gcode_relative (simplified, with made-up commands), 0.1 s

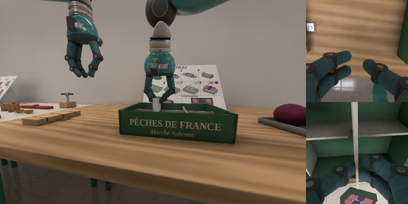R 526 76 81, 38 8 -92, -6 100 6, 0, tips 0 -8 143, 12 6 146, -12 6 145. L 453 293 171, 1 0 -100, 1 -100 0, 15, tips 0 17 146, 12 -16 147, -12 -15 147. Base. Camera 179 20 116, 97 21 -12, 21 -98 0

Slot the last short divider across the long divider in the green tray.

T1 G91 G1 X1.1 Y-0.7 Z-2.8
T2 G91 G1 X0.0 Y0.0 Z0.0 A0.0 B0.0 C0.0 S15.5
